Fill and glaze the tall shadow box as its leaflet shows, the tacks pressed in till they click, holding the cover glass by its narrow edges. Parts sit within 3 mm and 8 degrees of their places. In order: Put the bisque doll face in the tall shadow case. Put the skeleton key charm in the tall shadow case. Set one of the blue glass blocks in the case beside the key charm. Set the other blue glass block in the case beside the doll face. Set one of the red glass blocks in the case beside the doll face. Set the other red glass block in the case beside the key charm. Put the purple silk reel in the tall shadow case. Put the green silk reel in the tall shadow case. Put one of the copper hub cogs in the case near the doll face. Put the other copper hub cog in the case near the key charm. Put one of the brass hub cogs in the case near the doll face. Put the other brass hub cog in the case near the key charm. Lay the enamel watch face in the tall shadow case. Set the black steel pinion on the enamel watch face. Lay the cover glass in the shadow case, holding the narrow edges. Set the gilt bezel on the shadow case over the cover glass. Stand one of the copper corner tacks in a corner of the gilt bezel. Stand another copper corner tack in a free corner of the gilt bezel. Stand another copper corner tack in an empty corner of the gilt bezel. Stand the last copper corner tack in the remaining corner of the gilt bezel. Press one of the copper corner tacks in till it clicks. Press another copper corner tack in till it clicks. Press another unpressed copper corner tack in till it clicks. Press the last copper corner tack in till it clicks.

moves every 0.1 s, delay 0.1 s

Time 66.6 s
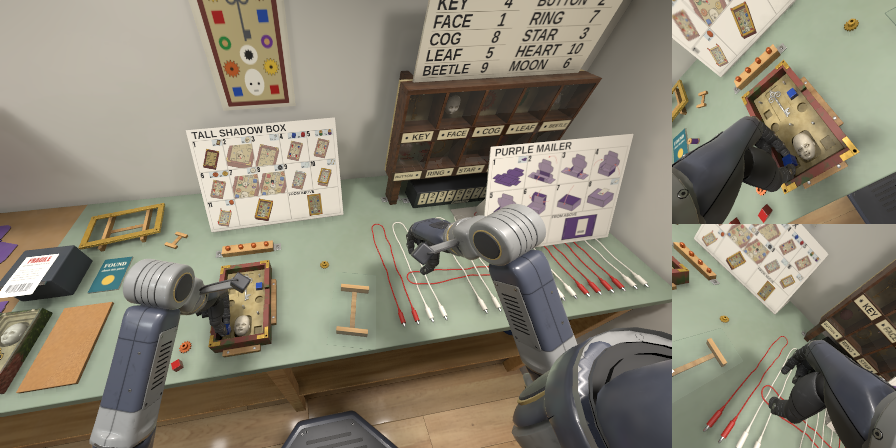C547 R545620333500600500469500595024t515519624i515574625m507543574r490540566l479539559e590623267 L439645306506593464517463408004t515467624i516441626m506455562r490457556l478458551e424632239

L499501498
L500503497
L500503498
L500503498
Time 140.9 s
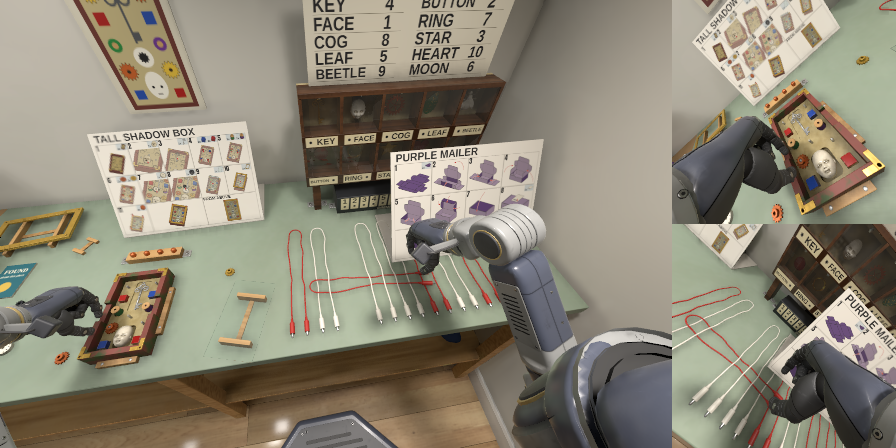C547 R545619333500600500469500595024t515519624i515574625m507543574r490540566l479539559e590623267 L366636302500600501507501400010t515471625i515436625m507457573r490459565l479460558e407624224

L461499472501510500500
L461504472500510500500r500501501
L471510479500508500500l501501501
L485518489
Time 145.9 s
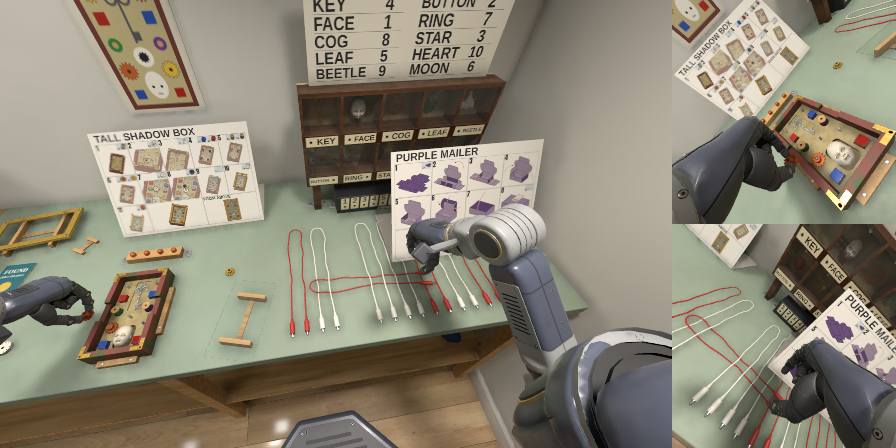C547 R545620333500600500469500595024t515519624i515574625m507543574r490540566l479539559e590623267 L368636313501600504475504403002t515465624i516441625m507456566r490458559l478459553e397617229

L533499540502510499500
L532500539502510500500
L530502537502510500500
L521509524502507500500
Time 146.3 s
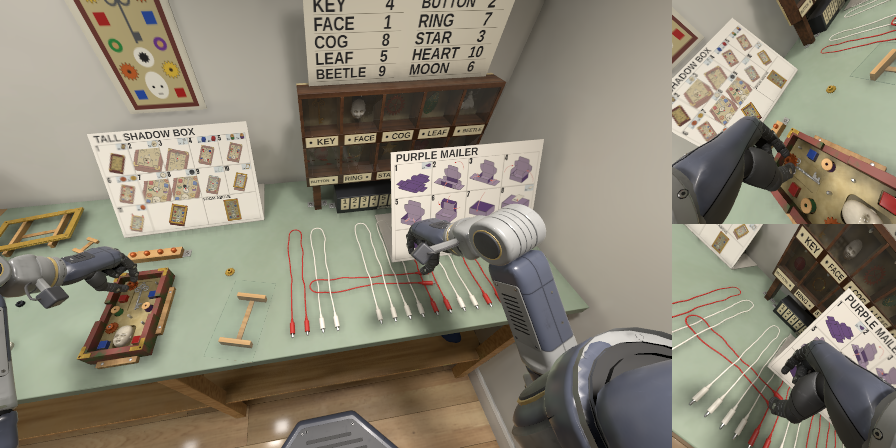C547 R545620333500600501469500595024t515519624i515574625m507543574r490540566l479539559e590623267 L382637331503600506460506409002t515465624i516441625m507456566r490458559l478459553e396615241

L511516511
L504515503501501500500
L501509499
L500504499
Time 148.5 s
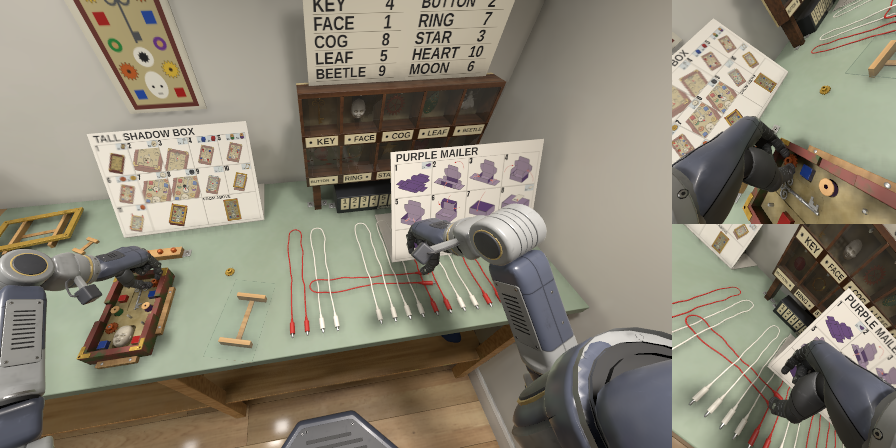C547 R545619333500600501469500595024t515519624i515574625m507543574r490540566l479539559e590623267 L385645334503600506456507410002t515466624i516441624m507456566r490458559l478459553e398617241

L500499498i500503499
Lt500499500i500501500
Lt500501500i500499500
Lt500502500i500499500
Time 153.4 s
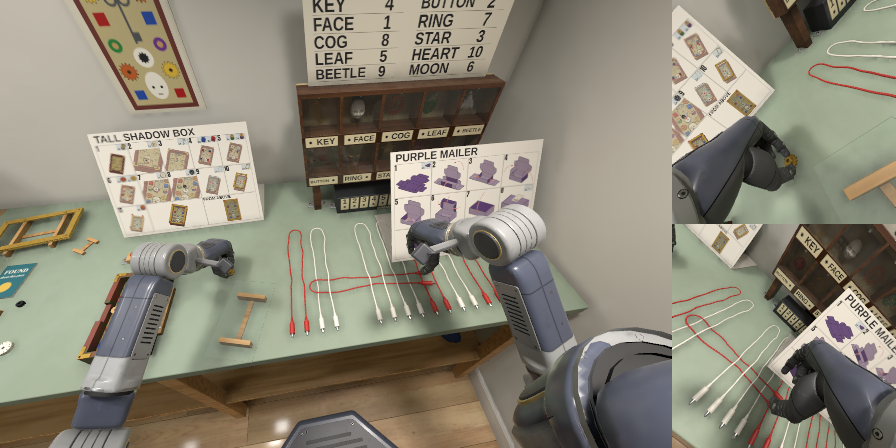C547 R545620333500600501469500595024t515519624i515574625m507543574r490540566l479539559e590623267 L427652347500600502487502401003t515466624i516442625m506456573r490460564l479461558e412626248

L500500499i501506499m500500497r500500497l501499498
hold
L500499499m500500497r500500497l500500498
Lt501494498m500500497r500499498l500500498
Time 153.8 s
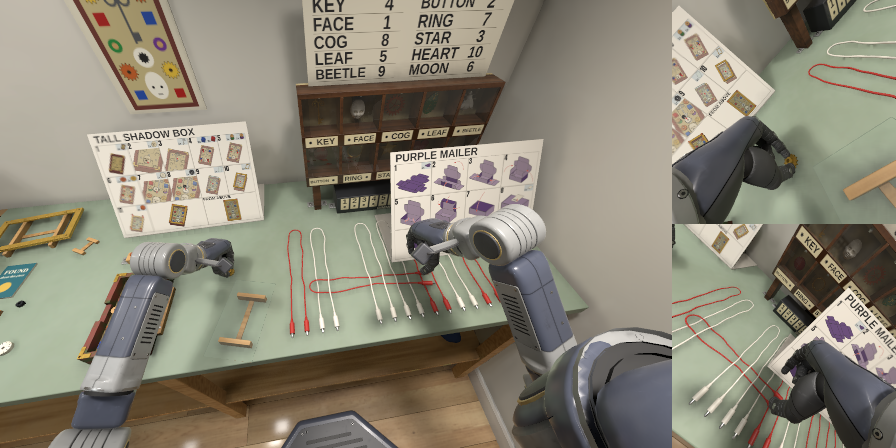C547 R545620333500600501469500595024t515519624i515574625m507543574r490540566l479539559e590623267 L427651347500600501487501401002t515465625i516442626m506456569r490460561l479460555e412626248

hold
hold
Lm500500498r499499499l500499499
hold
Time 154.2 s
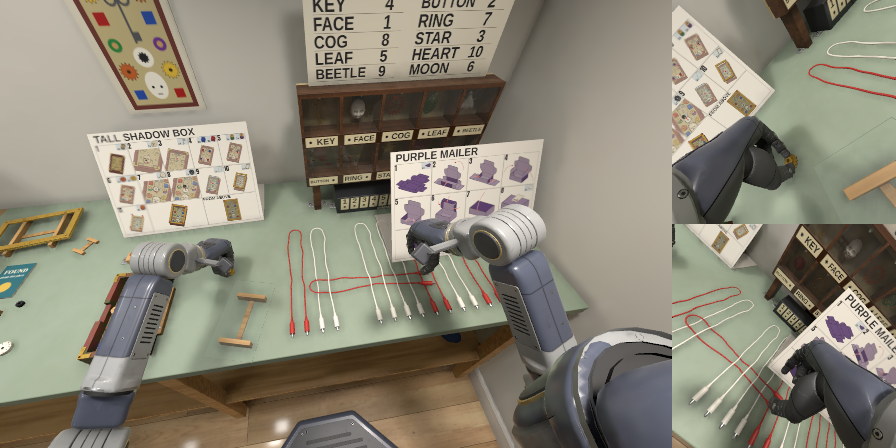C547 R545620333500600500469500595024t515519624i515574625m507543574r490540566l479539559e590623267 L427651346500600501487501401002t515465624i516442626m506456567r490459560l479460554e412626247

hold
Lt500497499i500503499m500500501
Lt499500500i500500501r501500501l500501500
Lt500502500i500498500
Lt500503500i500497500
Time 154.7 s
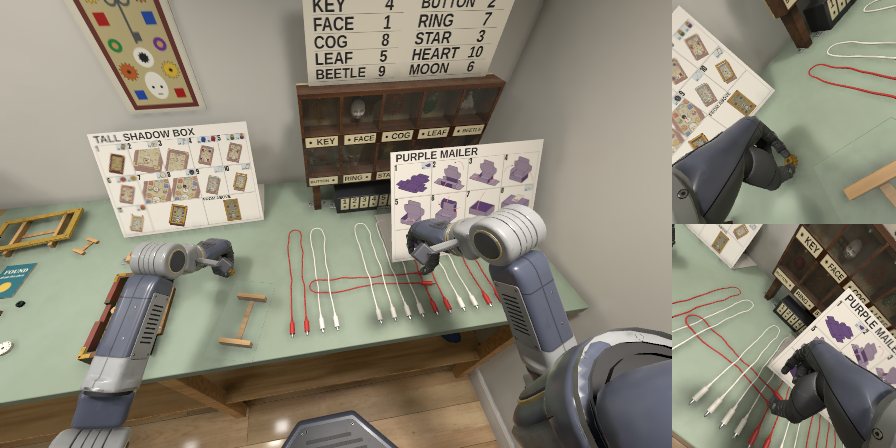C547 R545620333500600501469500595024t515519624i515574625m507543574r490540566l479539559e590623267 L427651346500600502487501401003t515466624i516441626m507456567r490458559l478459553e412626247

Lt501504500i500496499
Lt500504500i499496500
Lt500502500
Li499498500m500500502r499500502l501501502
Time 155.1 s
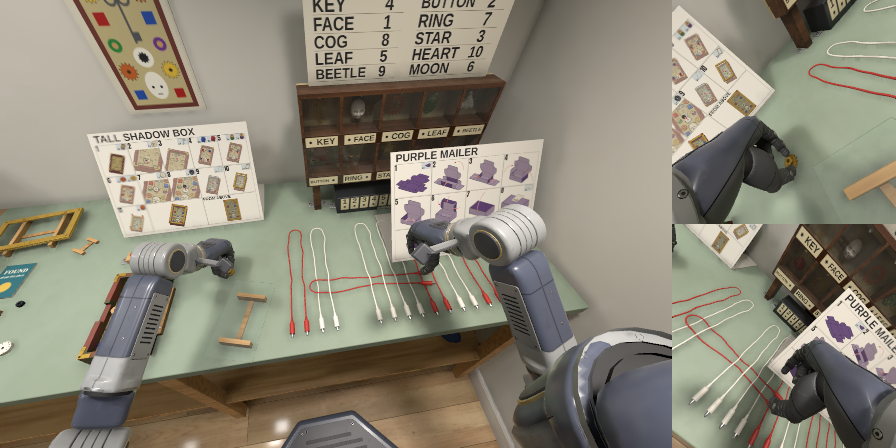C547 R545620333500600500469500595024t515519624i515574625m507543574r490540566l479539559e590623267 L427651346500600501487501401009t515470624i516437626m507456567r491458560l478460553e412626247

Lr500502503l501502503
Lm500500502r500502504
Lm500500502l500500502
Lm500500502l500500502
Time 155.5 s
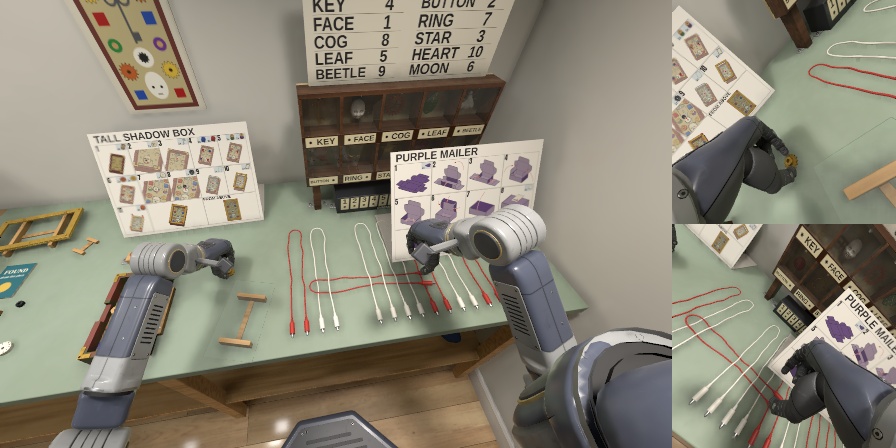C547 R545620333500600500469500595024t515519624i515574625m507543574r490540566l479539559e590623267 L427651346500600501487501401010t515471624i515436626m507456570r491460564l479461557e412626247

Lm500500502r499500502
L500500499m500500502l500500502
L500502499m499500502
L500503499m499500502r500499501
Lm500500502l500499501
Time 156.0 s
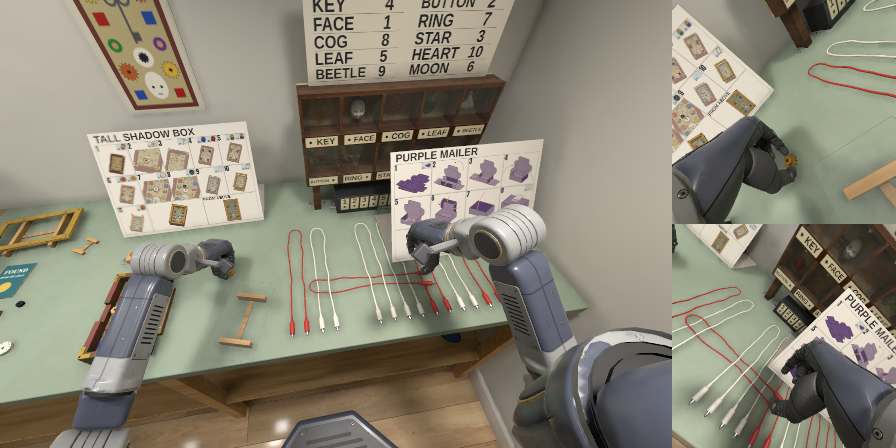C547 R545620333500600501469500595024t515519624i515574625m507543574r490540566l479539559e590623267 L427652347500600502487501401010t515471624i515436626m506456572r490460566l478461559e412626247

Lm500500502
hold
hold
Li501506500
hold
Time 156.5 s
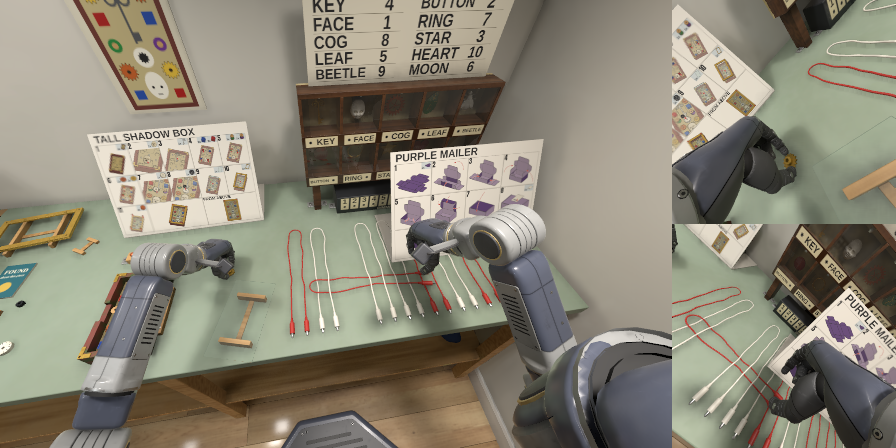C547 R545620333500600501469500595024t515519624i515574625m507543574r490540566l479539559e590623267 L427652347500600501487501401010t515471624i515436626m506456574r490460566l478461560e412626247

Li501507500
Lt500496499i500504498
Lt501492498i501506497m500500497r500500497l501500498
Li501505498
Li501505499m500500497r500500497l501500497
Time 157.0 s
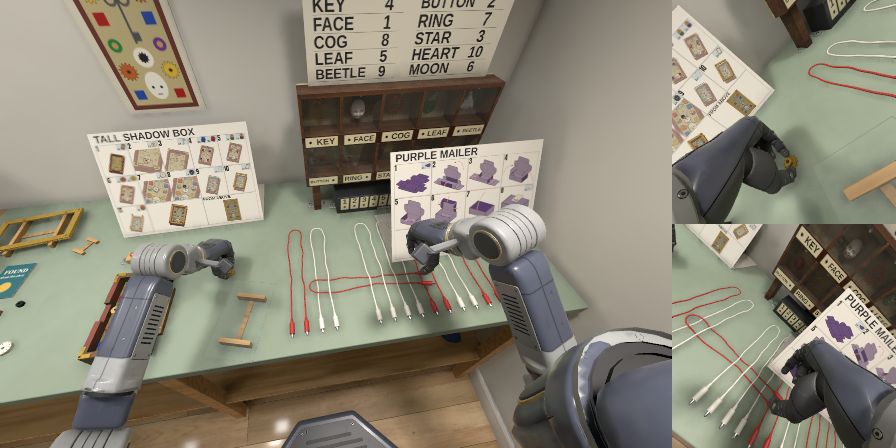C547 R545620333500600501469500595024t515519624i515574625m507543574r490540566l479539559e590623267 L427652347500600502487502401005t515469624i516442624m506456573r490460565l479461559e412626247

L500501499m500500497r500500497
L500500499m500500497r500500497l500500498
Li500504499m500500497r500500497l500500498
L500500499
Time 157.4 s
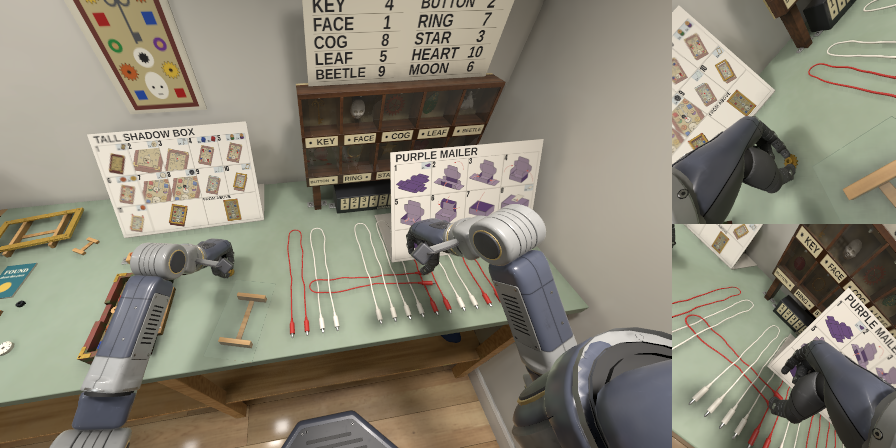C547 R545620333500600500469500595024t515519624i515574625m507543574r490540566l479539559e590623267 L427652346500600502487502401003t515467623i516443625m506456569r490460561l479460555e412626247

Lm500500497r500499498l500499498
hold
hold
L500495499
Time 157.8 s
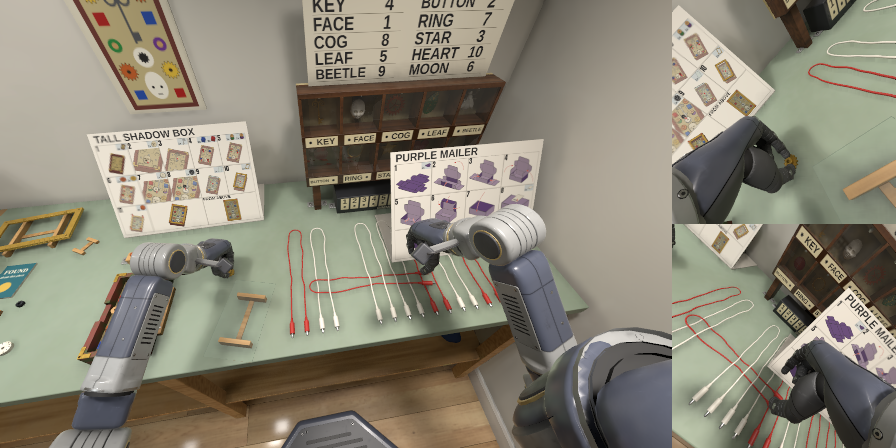C547 R545620333500600501469500595024t515519624i515574625m507543574r490540566l479539559e590623267 L427652346500600502487501401003t515467623i516443625m506456566r490459559l478460554e412626247

L500489499
L500479499e489492507
L499470498
L492469492500498500500
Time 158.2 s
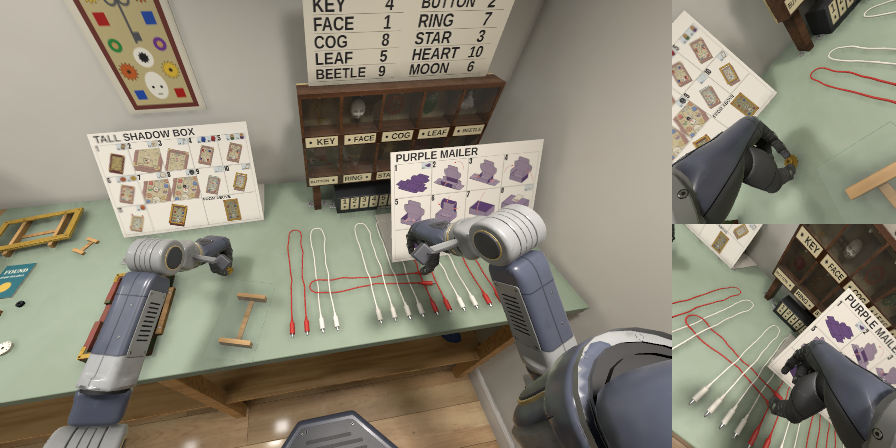C547 R545620333500600500469500595024t515519624i515574625m507543574r490540566l479539559e590623267 L427645346500600501487501401003t515467624i516443625m506456566r490459559l478459554e408623250

L484473484500496500500
L474483474500494500500
L467494466500493500500
L464499463500492500500
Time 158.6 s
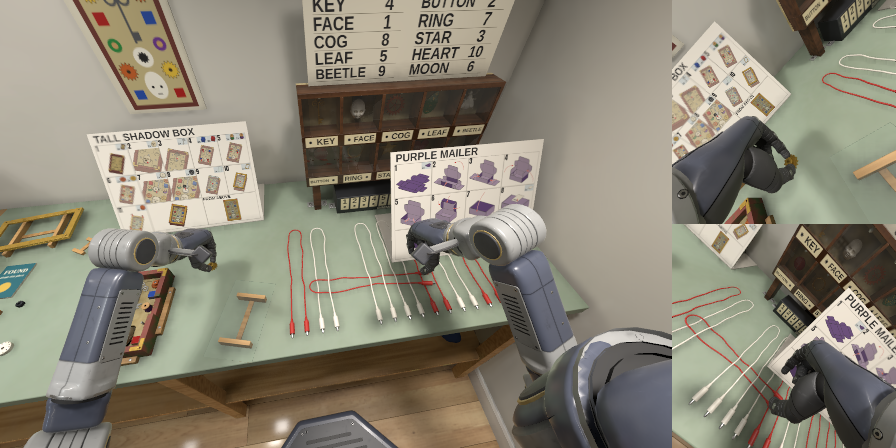C547 R545620333500600500469500595024t515519624i515574625m507543574r490540566l479539559e590623267 L416636336500600502495502400003t515467624i516443625m506456566r490459559l478459554e409625243

L463499463500491500500e510509472
L463500464499492500500e510507475
L463500464499492500500e512506478
L464500464499492500500e512506481
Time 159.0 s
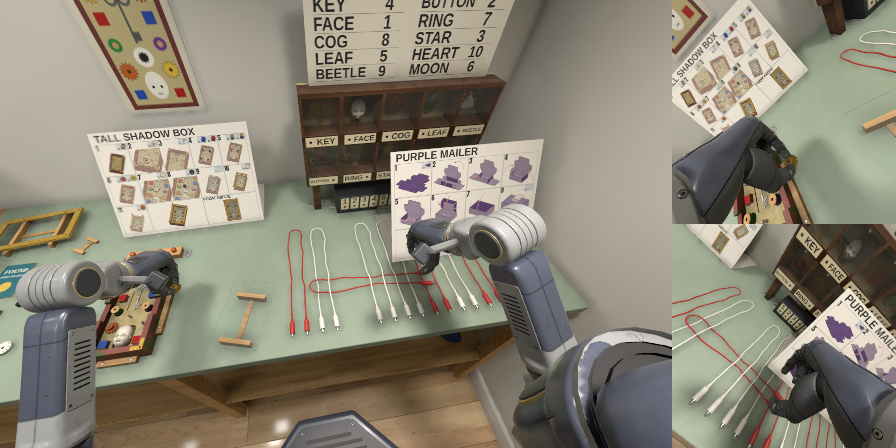C547 R545620333500600500469500595024t515519624i515574625m507543574r490540566l479539559e590623267 L399636319500600502508502400003t515467624i516443625m506456566r490459559l478459554e415629231

L466502466499492500500e512505484
L477510477500495500500e514506489
L490517489500498500500
L497515496
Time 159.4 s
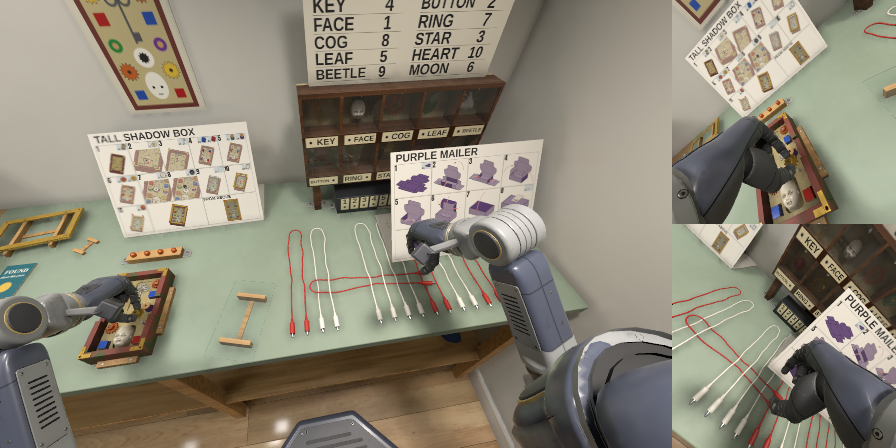C547 R545619334500600501469500595024t515519624i515574625m507543574r490540566l479539559e590623267 L389640309500600502516502401003t515467624i516443625m506456566r490459559l478459554e421631226

L500509499
L500504499
L500502499
hold
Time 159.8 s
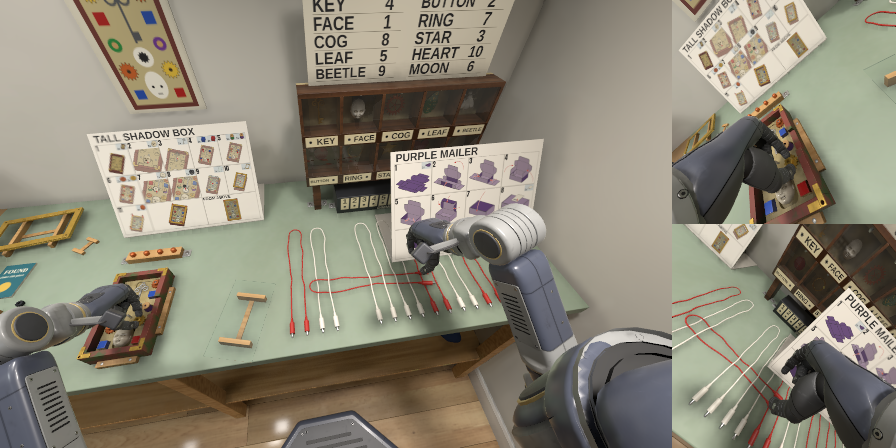C547 R545619333500600500469500595024t515519624i515574625m507543574r490540566l479539559e590623267 L389643309500600501516501401003t515467624i516443625m506456566r490459559l478459554e424632226

hold
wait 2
Lt499496499i501505498r500499499
hold
hold
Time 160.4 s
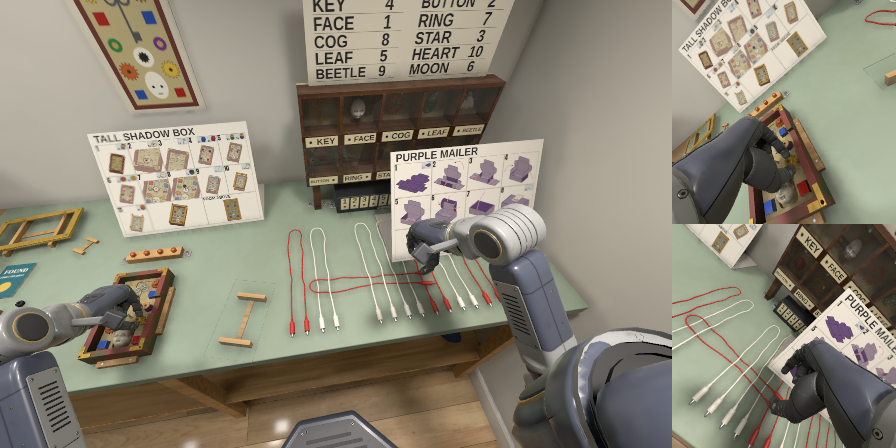C547 R545619333500600501469500595024t515519624i515574625m507543574r490540566l479539559e590623267 L389643309500600501516501401003t515467624i516443625m506456566r490458558l478459553e424632226

hold
L500500499500501500500
L500500500500502501500
L500500500500502501500
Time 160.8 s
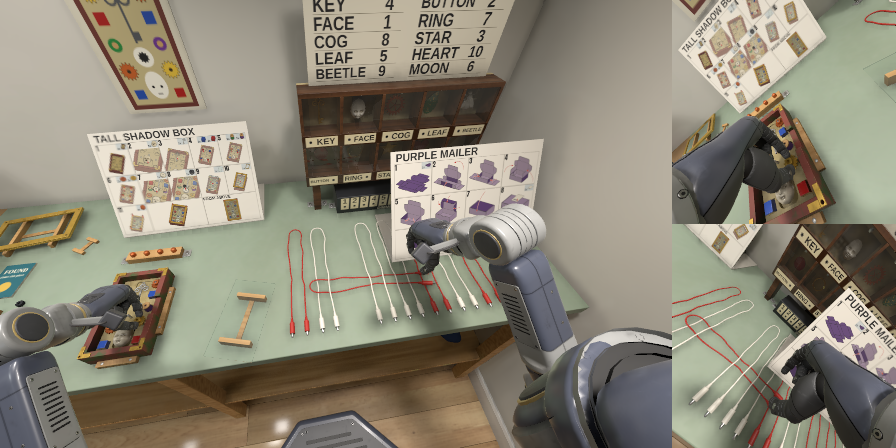C547 R545619333500600501469500595024t515519624i515574625m507543574r490540566l479539559e590623267 L389643309500600501515501401003t514467624i516443625m506456566r490458558l478459553e423632226

L501502500500502500500
L500505499
L500506499
L500506499t501496500
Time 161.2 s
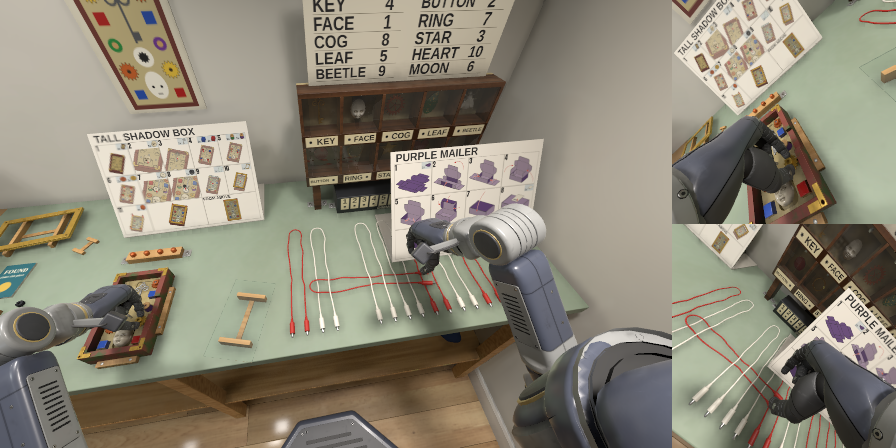C547 R545619333500600501469500595024t515519624i515574625m507543574r490540566l479539559e590623267 L389645309499600501513501401003t514467624i516443625m506456566r490458558l478459553e424632226

L500505499
L500503499
Lt501495499
L501500499
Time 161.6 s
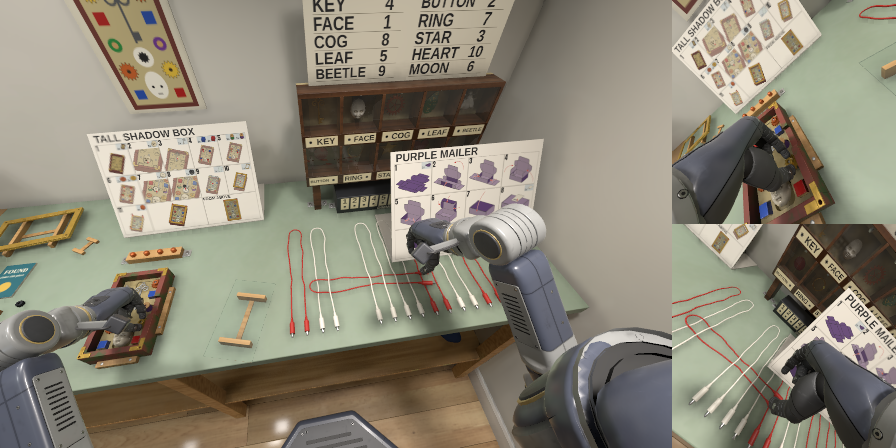C547 R545619333500600500469500595024t515519624i515574625m507543574r490540566l479539559e590623267 L389646309499600501513501401003t515468624i516443624m506456566r490458558l478459553e426633226

hold
hold
Li500503499
Lt500499500i500501500
Lt500501500i500499500
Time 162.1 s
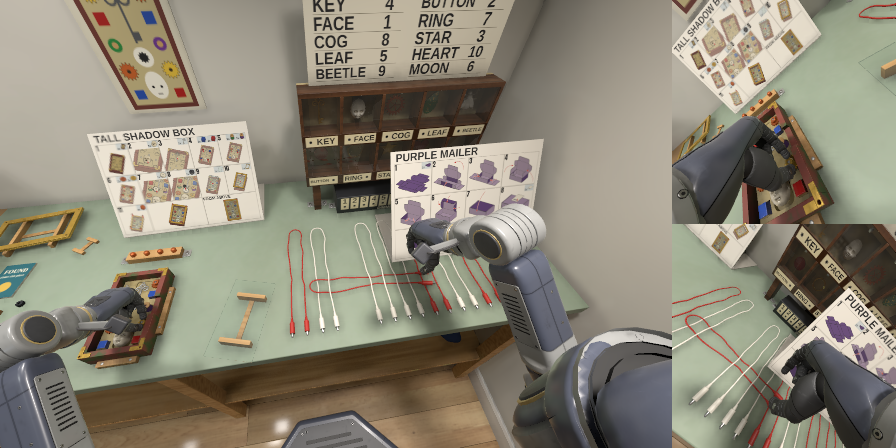C547 R545619333500600501469500595024t515519624i515574625m507543574r490540566l479539559e590623267 L389647309499600501513501401004t515468625i516443625m506456566r490458558l478459553e426633226

Lt500502500i500498500
Lt500502500
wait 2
Li499498501m500501503r500502503l500500502
Li499497501m500502504
Li499497501m500501504r500503504
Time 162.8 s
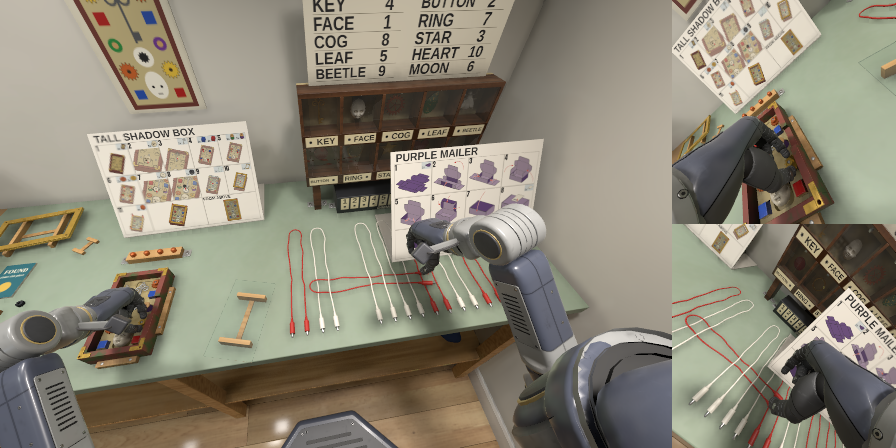C547 R545619333500600501469500595024t515519624i515574625m507543574r490540566l479539559e590623267 L389647309499600501513501401006t515470624i516440625m506457568r490460560l478460555e426633226

Li499498500m500501504r500501503l500500502
L500498499i500498500m500500502
L500491499i500499500m500500502r500500502
L501482499m500499502r500500502l500500502
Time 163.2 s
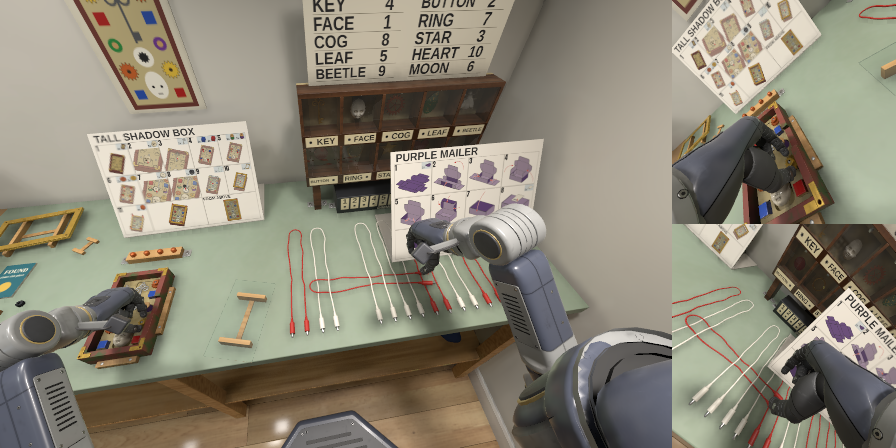C547 R545619333500600500469500595024t515519624i515574625m507543574r490540566l479539559e590623267 L389645309499600501513501401007t515470625i515437625m506458571r490461563l478460557e425632226

L506475500500501500500r500499503l501501503
L513471501500502500500m500499502
L526473502500503500500e486494503
L537477502500503500500e491496505
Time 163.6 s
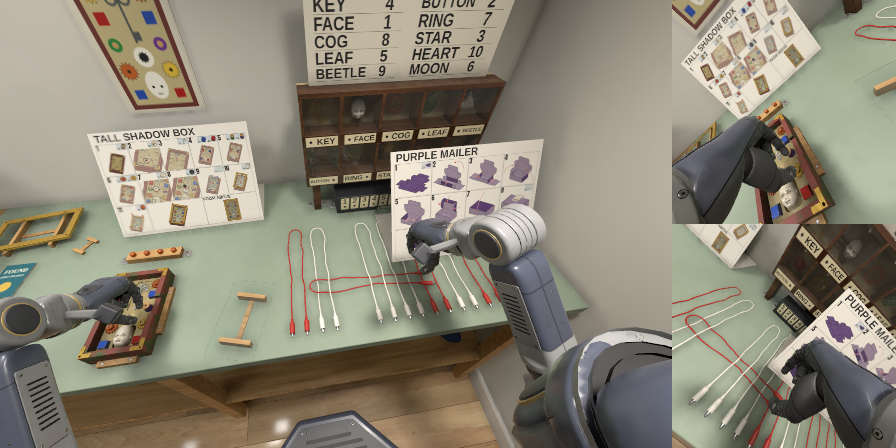C547 R545620333500600500469500595024t515519624i515574625m507543574r490540566l479539559e590623267 L398632310499600501510501400008t515470625i515437625m507457574r490460566l479461560e418630227

L542478502499503499500
L543479503499504499500
L540481503500504500500
L535483502500503500500
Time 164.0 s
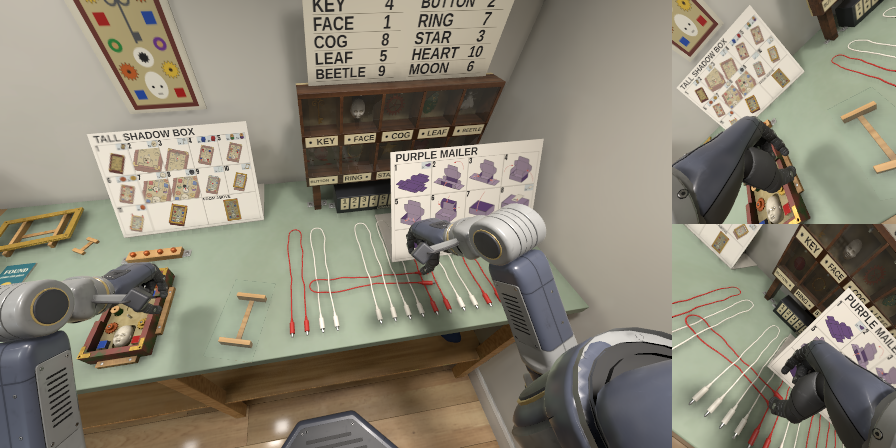C547 R545619333500600500469500595024t515519624i515574625m507543574r490540566l479539559e590623267 L414624312499600501505501400008t515470625i515437625m507457574r490460566l479461560e414628232

L527486501500502499500
L520490501500502499500
L510495500
L503498499
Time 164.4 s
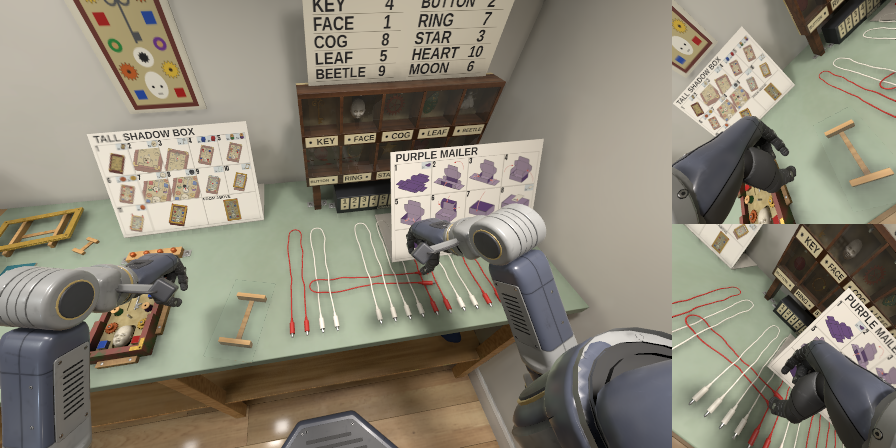C547 R545619333500600500469500595024t515519624i515574625m507543574r490540566l479539559e590623267 L423620312500600500503500400008t515470625i515437625m507457574r490460566l479461560e411627237

hold
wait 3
B500501500
B500506500
B500514500
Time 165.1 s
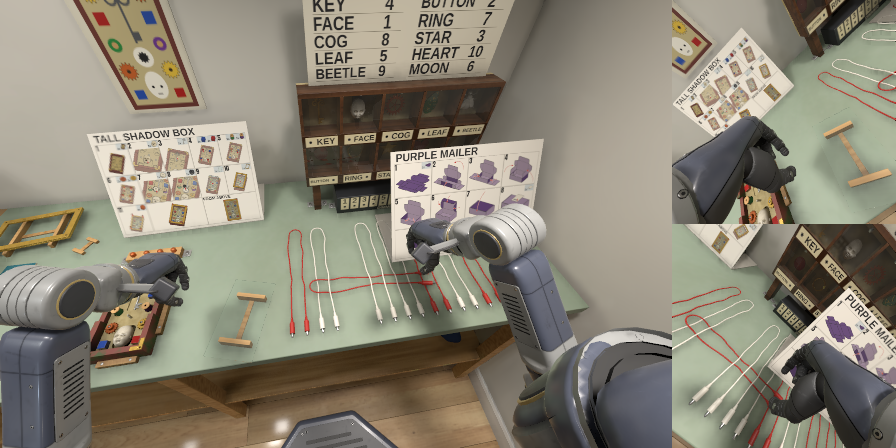C547 R545620333500600500469500595024t515519624i515574625m507543574r490540566l479539559e589623267 L422620312500600500502500400008t515470625i515437625m507457574r490460566l479461560e410627237

B501523500
B501530499
B501537499
B501543500
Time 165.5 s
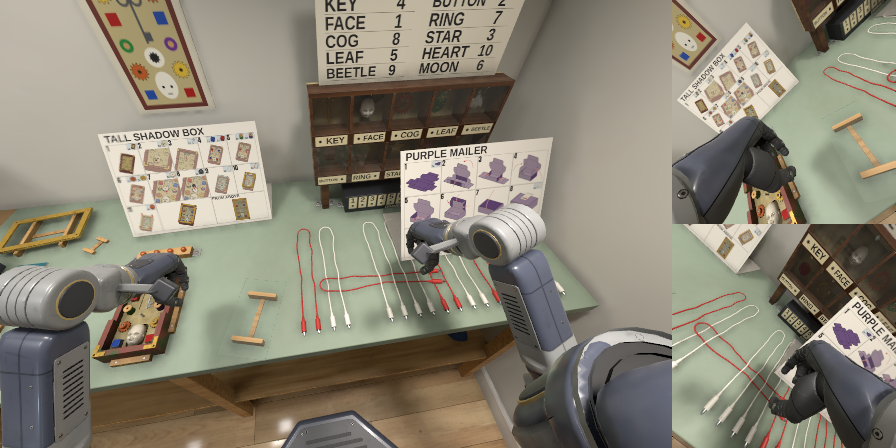C547 R545619333500600500469500595024t515519624i515574625m507543574r490540566l479539559e587623267 L422620312500600500502500400008t515470625i515437625m507457574r490460566l479461560e408627236

B501549500
B502553499
B502558499
B502562499
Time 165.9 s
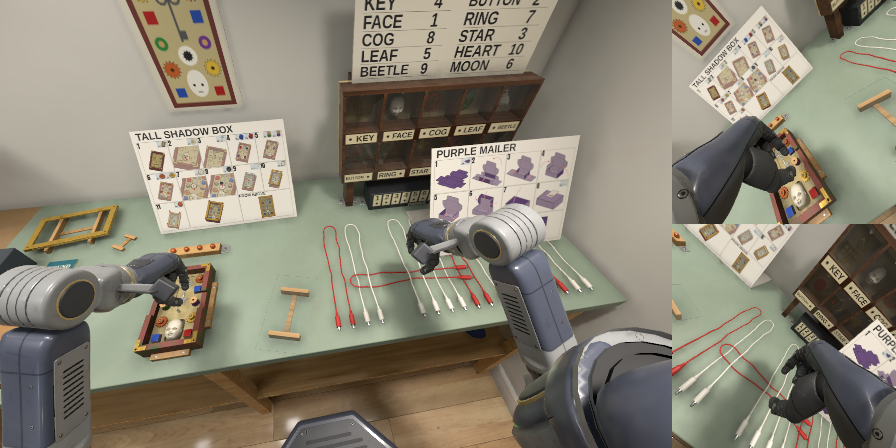C547 R545619333500600501469500595024t515519624i515574625m507543574r490540566l479539559e586623267 L423620312500600500502500400008t515470625i515437625m507457574r490460566l479461560e407627237

B502565499
B502567499
B502569499
B502569499
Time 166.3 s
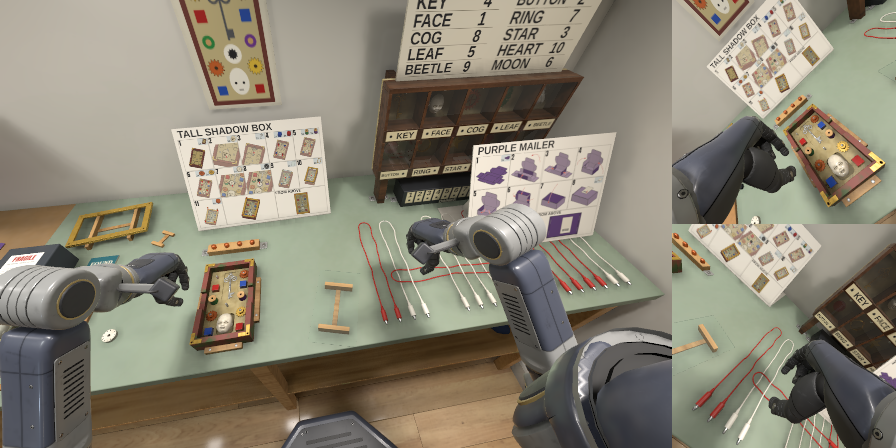C547 R545619333500600500469500595024t515519624i515574625m507543574r490540566l479539559e586623266 L423620312500600500502500400008t515470625i515437625m507457574r490460566l479461560e407627236

B502569499
B501568499
B501566499
B502563500
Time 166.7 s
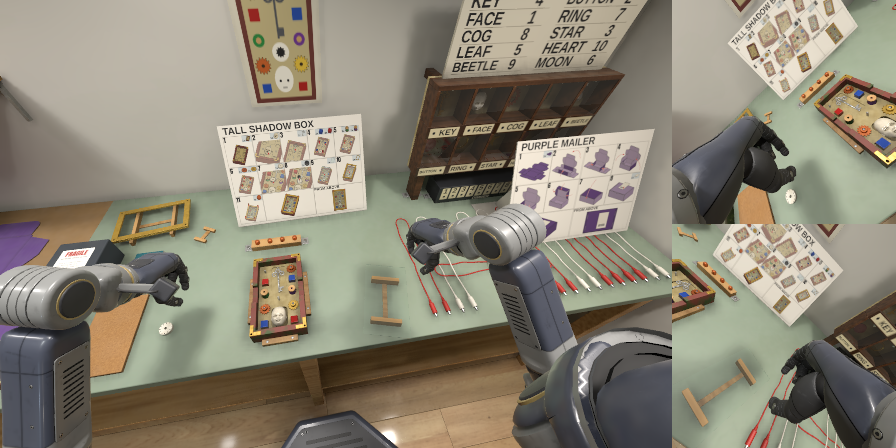C547 R545619333500600500469500595024t515519624i515574625m507543574r490540566l479539559e587623266 L423620312500600500502500400008t515470625i515437625m507457574r490460566l479461560e407627236

B502560500
B502555499
B502550499
B501545499
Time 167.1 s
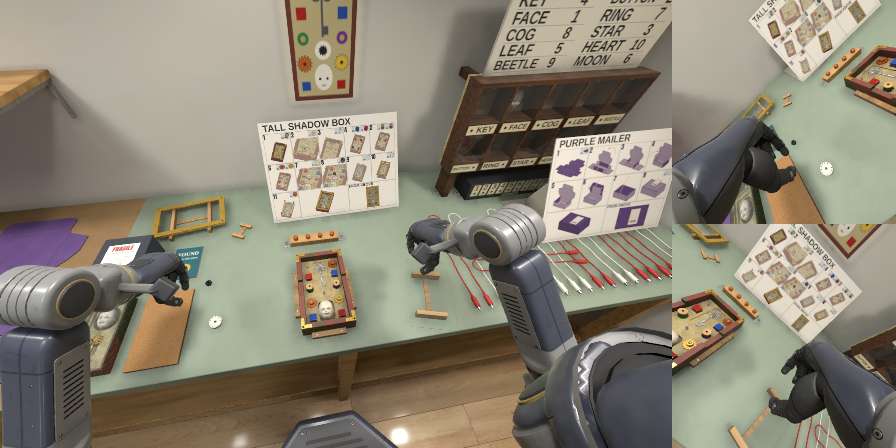C547 R546619333501600501469500595024t515519624i515574625m507543574r490540566l479539559e588623267 L423620312500600500502500400008t515470625i515437625m507457574r490460566l479461560e409627237

B501539500
B501532500
B501525500
B500518499
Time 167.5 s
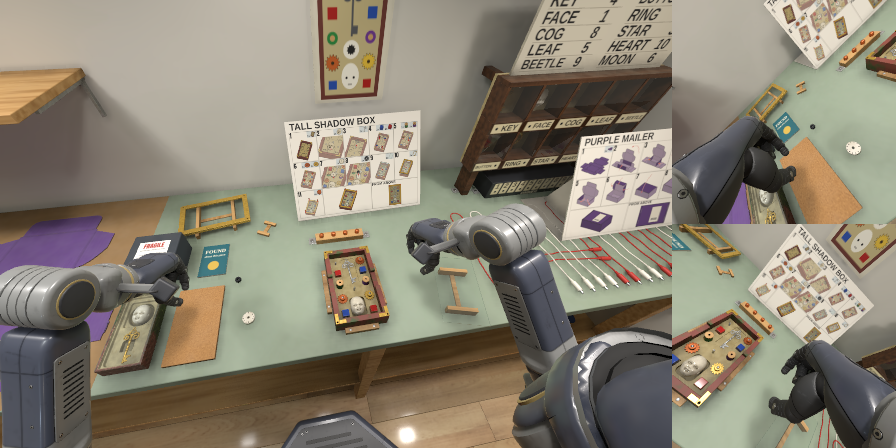C547 R546619333501600501469500595024t515519624i515574625m507543574r490540566l479539559e590623267 L423620312500600500502500400008t515470625i515437625m507457574r490460566l479461560e410627237

B500511499
hold
hold
hold
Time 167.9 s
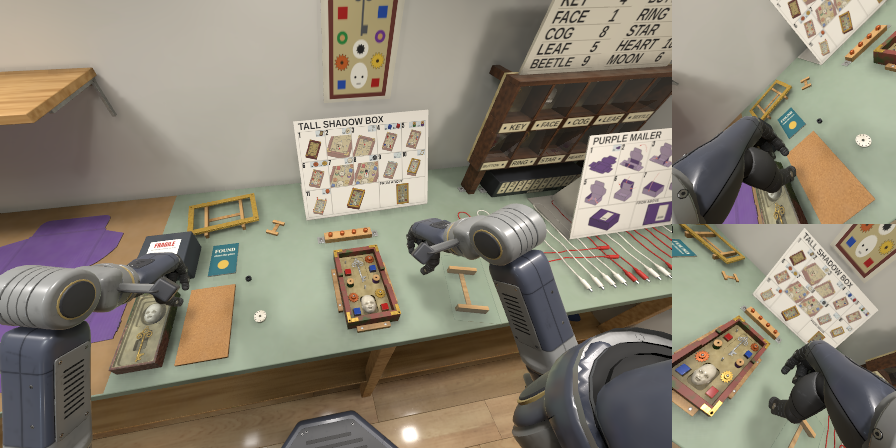C547 R546619333501600501469500595024t515519624i515574625m507543574r490540566l479539559e591623267 L423620312500600500502500400008t515470625i515437625m507457574r490460566l479461560e411627237

hold
hold
R508499497500502500500 L494501504500497500500t500501500i499499500
R520499495500504500500 L489501511500493500500i499498500
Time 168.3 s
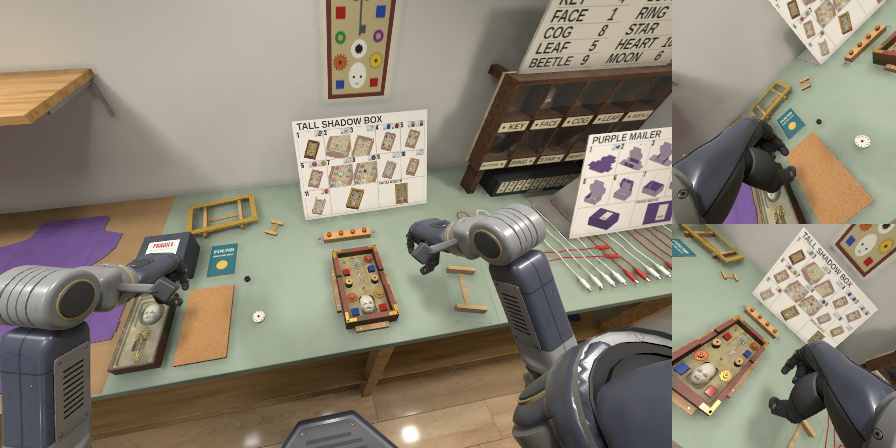C547 R546619333500600500469500595024t515519624i515574625m507543574r490540566l479539559e590623266 L422620313500600500503500400008t515470625i515437625m507457574r490460566l479461560e410626237

R532500494500506500500 L484501517500489500500i500498500
R541500493500507500500 L479503522501485500500t500501500
R548500492500508500500 L474504526501483500500
R551500491500509500500e501501477 L472503528500482501500
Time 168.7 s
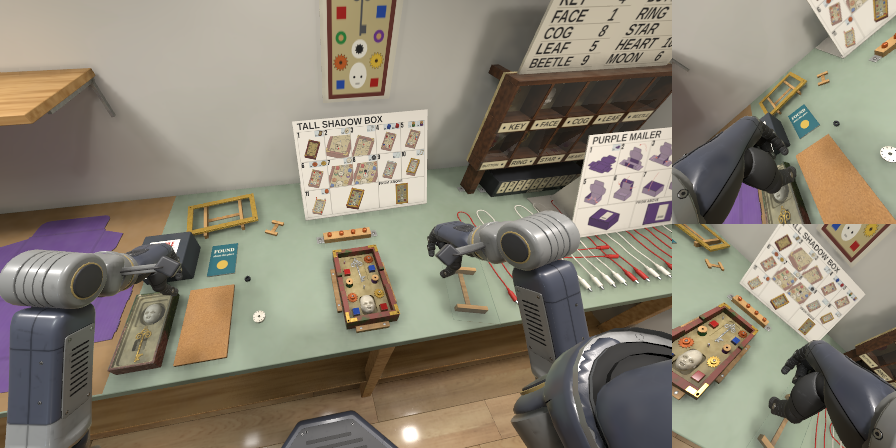C547 R564620331500600500480500598024t515519624i515574625m507543574r490540566l479539559e589625257 L412622323500600500525500403010t515471625i515435625m507456574r490460566l479461560e407624243

R552500491500510500500e503499480 L472503528500482501500
R552500491500510500500e503498484 L472504529501481500500
R548500491500509500500e504498488 L472504529501481500500
R543500492500508499500e501499494 L472503528501481501500
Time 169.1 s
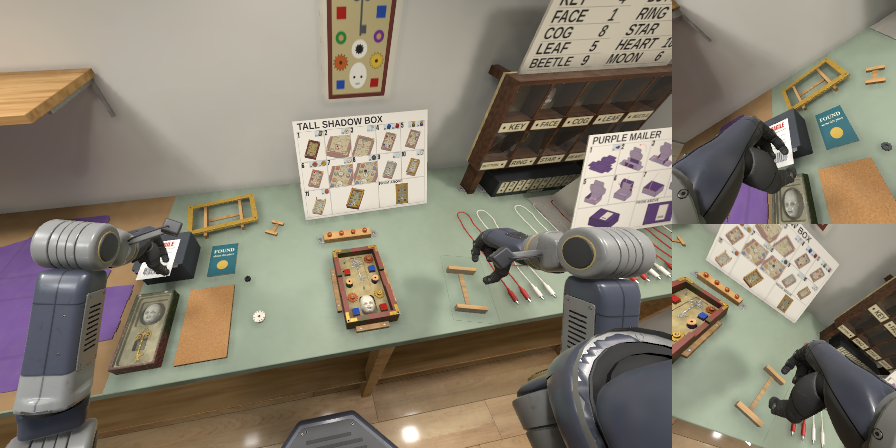C547 R587620327500600500495500600024t515519624i515574625m507543574r490540566l479539559e590625249 L400623336500600500552500414010t515471625i515435625m507456574r490460566l479461560e403619252

R534500493500506499500e497501501 L472503528501481501500
R524500495500505500500e498501502 L472504529501482501500
R512500497e501499501 L472504529501482501500
Re501499501 L472503529501481500500
